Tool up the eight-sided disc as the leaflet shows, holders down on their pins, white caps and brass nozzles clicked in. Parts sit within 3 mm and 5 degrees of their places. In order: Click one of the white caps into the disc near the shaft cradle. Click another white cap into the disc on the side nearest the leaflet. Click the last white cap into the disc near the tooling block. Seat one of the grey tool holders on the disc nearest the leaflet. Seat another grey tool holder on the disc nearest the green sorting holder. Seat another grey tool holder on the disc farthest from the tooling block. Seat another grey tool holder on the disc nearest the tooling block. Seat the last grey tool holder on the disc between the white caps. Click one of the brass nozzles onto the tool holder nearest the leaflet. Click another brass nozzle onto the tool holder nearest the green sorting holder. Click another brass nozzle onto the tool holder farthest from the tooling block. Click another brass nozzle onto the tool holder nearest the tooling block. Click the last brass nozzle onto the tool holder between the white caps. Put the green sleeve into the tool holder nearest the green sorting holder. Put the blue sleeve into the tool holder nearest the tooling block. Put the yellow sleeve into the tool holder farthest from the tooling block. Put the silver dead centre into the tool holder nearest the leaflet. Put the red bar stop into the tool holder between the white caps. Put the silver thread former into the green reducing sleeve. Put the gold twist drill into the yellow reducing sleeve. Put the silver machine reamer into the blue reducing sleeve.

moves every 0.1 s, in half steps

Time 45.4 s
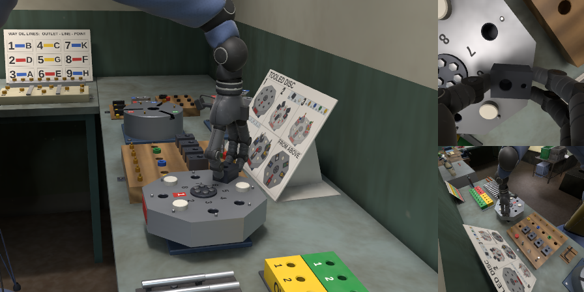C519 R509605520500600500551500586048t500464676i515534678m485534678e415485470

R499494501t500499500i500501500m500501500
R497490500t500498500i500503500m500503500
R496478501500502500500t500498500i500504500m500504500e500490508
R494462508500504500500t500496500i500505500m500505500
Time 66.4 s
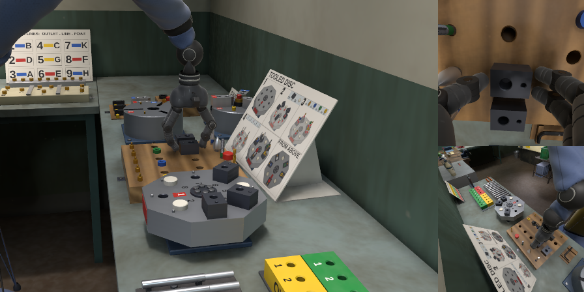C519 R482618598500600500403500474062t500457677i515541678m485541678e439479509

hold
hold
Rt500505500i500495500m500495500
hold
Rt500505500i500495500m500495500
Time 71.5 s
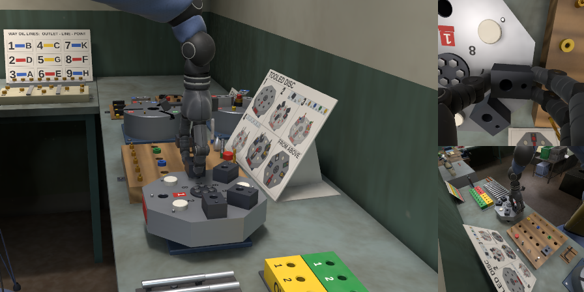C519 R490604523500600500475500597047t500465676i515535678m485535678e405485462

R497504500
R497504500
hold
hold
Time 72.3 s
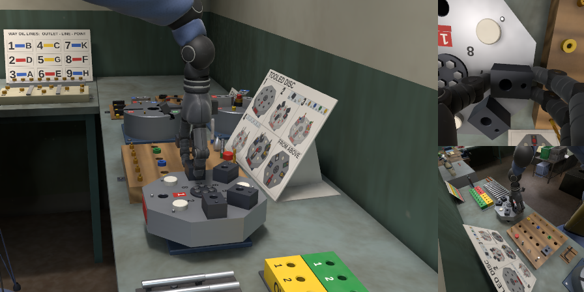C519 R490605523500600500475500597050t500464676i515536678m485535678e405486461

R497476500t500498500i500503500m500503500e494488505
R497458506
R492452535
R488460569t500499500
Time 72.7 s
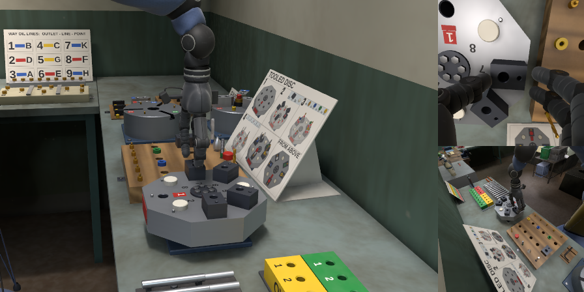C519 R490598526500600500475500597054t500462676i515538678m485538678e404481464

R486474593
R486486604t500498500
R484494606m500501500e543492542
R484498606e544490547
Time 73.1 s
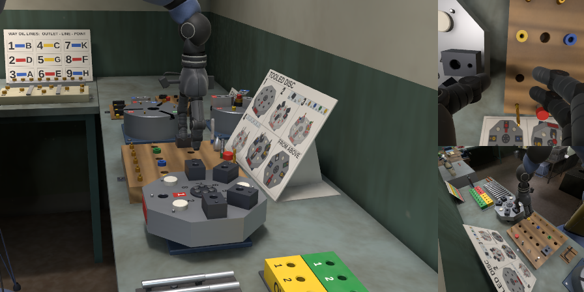C519 R487595547500600499475501597055t500460676i515538678m485538678e412478473

R483500607e544492549
R483504607e545494554
R484506606e545494557
R484508606e545494559
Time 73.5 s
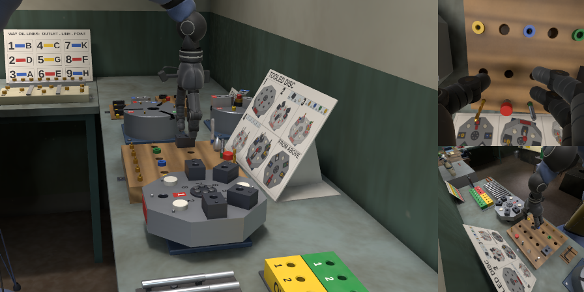C519 R484597570500600499475501597056t500460676i515538678m485539678e421474487

R484512606e545494565
R484516606
R486520604
R486526601
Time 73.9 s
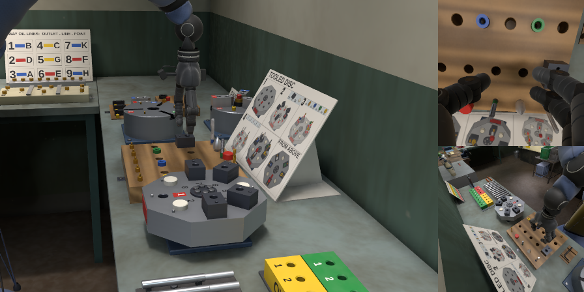C519 R481601593500600498475501597056t500460676i515538678m485539678e430471505

R484536597
R486546590
R491552563e557548534
R495552535e554560507
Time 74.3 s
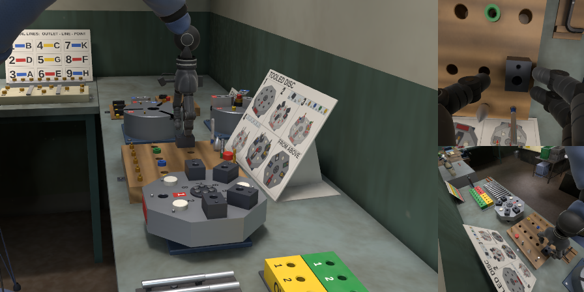C519 R478611611500600498474501597056t500460676i515538678m485539678e440475520

R497542511
R497526503
R496510501
R497502500501500499500
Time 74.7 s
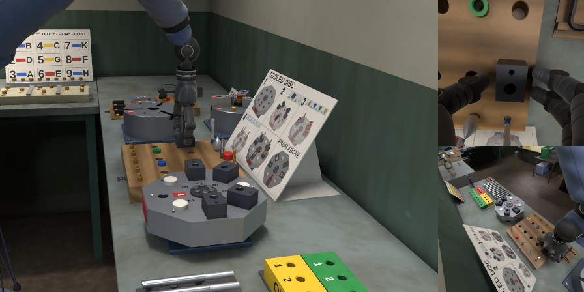C519 R478618613500600499474500597056t500460676i515538678m485539678e444480521

hold
hold
Rt500504500i500496500m500496500
Ri500495500m500495500
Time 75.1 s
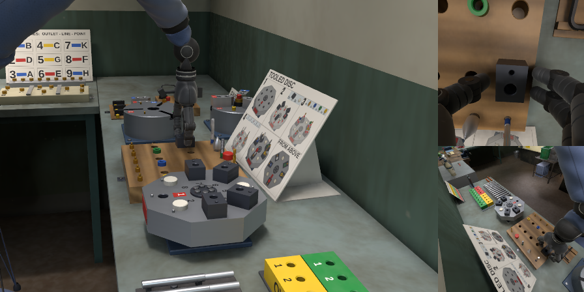C519 R478618613500600500474500597055t500460676i515538678m485538678e444480520

Rt500505500i500495500m500495500
Rt500504500i500495500m500495500
Rt500504500i500495500m500495500
Rt500504500i500495500m500495500
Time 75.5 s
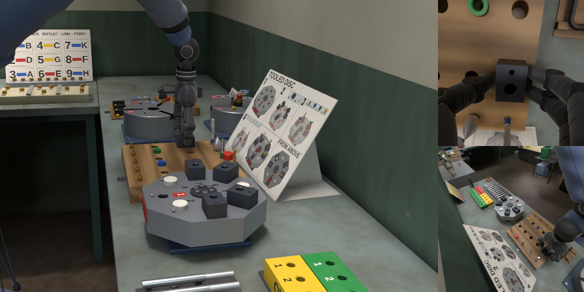C519 R478618613500600500474500597044t500466676i515532678m485532678e444480520

Rt500504500i500495500m500495500
Rt500504500i500495500m500495500
Rt500504500i500500499m500499500
Rt500506498i500494498m500495498
Rt500520493i500483495m500484495
Rt500532486i500473490m500474490
R497494500t500535484i500471489m500471489
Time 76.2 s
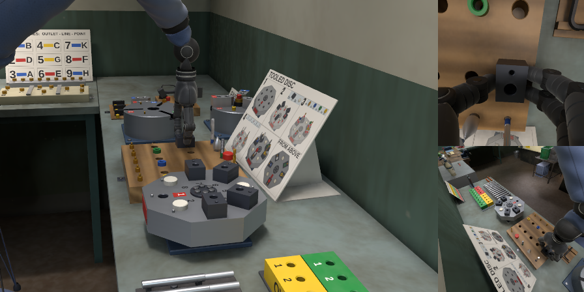C519 R479618613500600500475500597034t500471676i515527678m485527678e445480520

R497480500t500535484i500471489
R497462500
R496442501
R497424500
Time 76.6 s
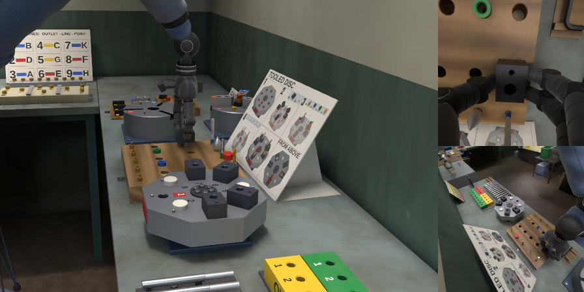C519 R478612612500600500475500597033t500472676i515527678m485527677e442478519

R497414494
R496412481
R494428447
R493446416
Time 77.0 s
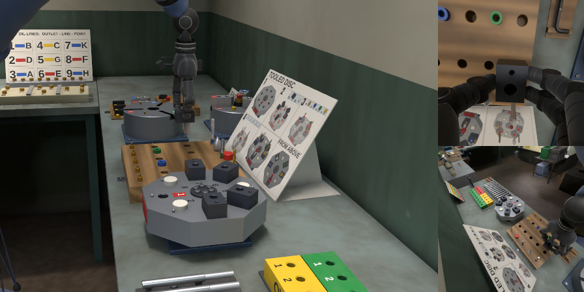C519 R478596607500600500475500597033t500472676i515527678m485527677e434472511

R492462398
R492472395
R492478395
R492482395
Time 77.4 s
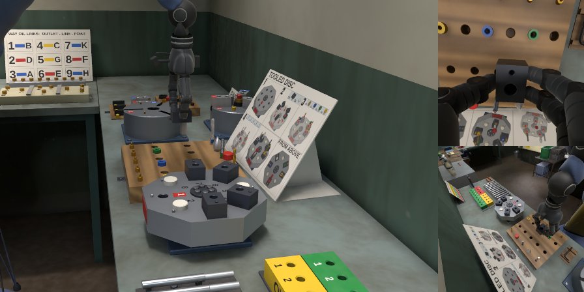C519 R477590585500600501475499597033t500472676i515527678m485527677e424475490

R490484394
R490488394
R492490395
R492490398e451520436
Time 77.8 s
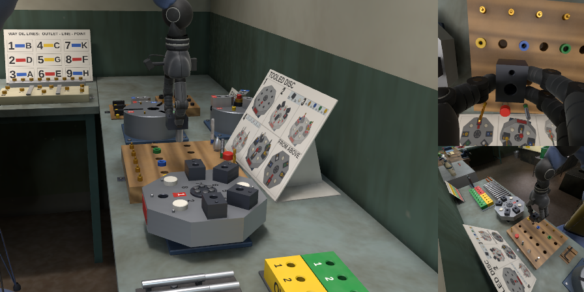C519 R476588562500600501475499597033t500472676i515527678m485527677e415483471

R492492398e426474462
R490492394e414452479
R490490391e423472471
R492492392e430484470
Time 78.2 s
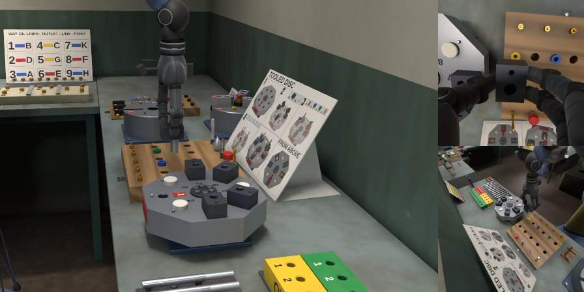C519 R475588539500600501475499597033t500472676i515527678m485527677e398478463

R493498391e434486474
R493498391e440492474
R492496392e447502473
R492498395e451502475
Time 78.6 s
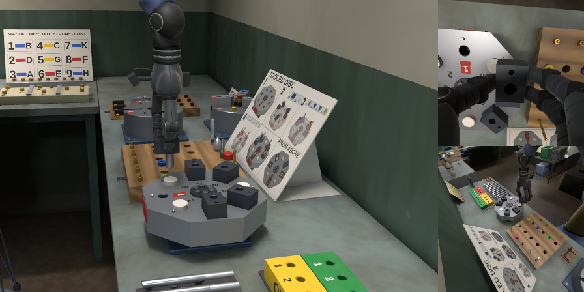C519 R474589516500600501475499597033t500472676i515527678m485527677e384477456

R493500397e457502480
R493504402e462502483
R494510426e478506488
R494514456e495508491
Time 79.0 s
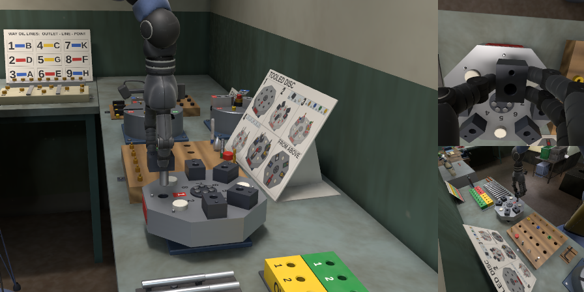C519 R473591495500600501475499597033t500472676i515527678m485527677e374477452

R498510483e504506496
hold
hold
hold
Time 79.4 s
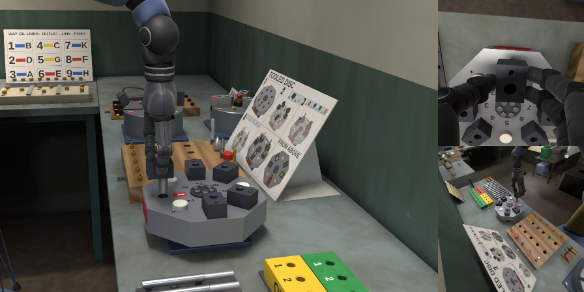C519 R473593493500600500475500597033t500472676i515527678m485527677e374478451

R496496501
R496500501
R497502500
R499502501
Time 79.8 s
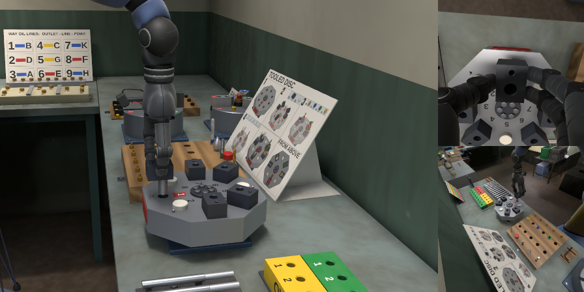C519 R473594493500600500475500597033t500472676i515527678m485527677e375478451

R497504503
R496506501
R497510500
R497516500
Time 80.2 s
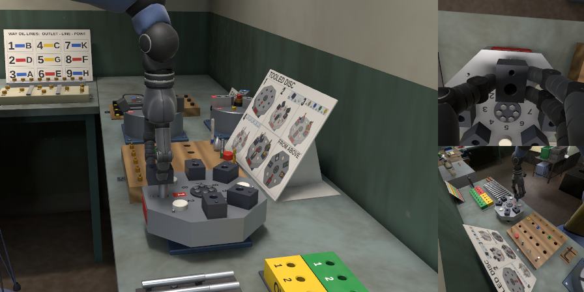C519 R473597493500600500475500597033t500472676i515527678m485527677e376480450

R497518500
R496518501
R497514503
R499510501
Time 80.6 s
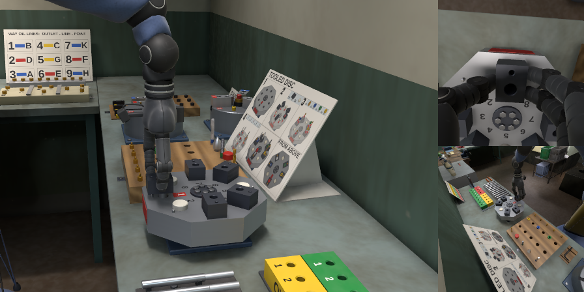C519 R473602493500600500475500597033t500472676i515527678m485527677e377482449

R497506500
R497504500
R497504500
R497502500
